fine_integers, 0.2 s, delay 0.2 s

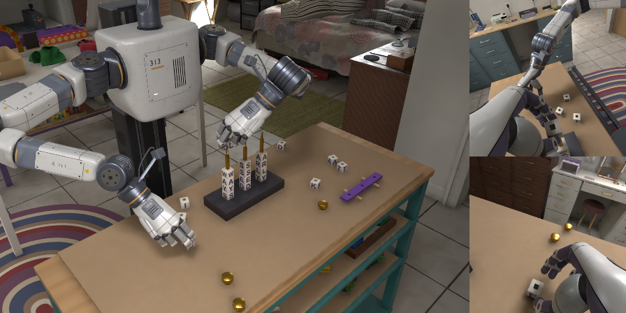R 531 -263 860, 0 41 -91, 100 -2 -1, 36, tips 15 21 124, 24 72 125, 6 72 125, -10 40 66, -21 39 59. L 487 -68 1027, -41 -2 -91, -5 100 0, 19, tips 15 -29 124, 24 -62 126, 7 -63 125, -11 -43 56, -22 -42 51. Base. Camera 1189 -668 1564, -63 56 -53, 67 74 -1
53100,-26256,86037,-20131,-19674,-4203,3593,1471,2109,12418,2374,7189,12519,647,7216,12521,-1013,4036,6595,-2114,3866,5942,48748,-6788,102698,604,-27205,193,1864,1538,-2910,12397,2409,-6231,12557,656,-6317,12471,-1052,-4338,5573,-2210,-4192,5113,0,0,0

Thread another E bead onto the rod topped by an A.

53238,-25125,83344,-20145,-19664,-4196,2608,1471,2609,12418,2374,6789,12518,647,6716,12521,-1016,4038,6613,-2081,3869,5942,48425,-6807,99652,618,-27181,180,388,1798,-5011,11694,2172,-5167,12157,589,-5377,12063,-1074,-4371,5543,-2168,-4192,5127,-1,-17,0
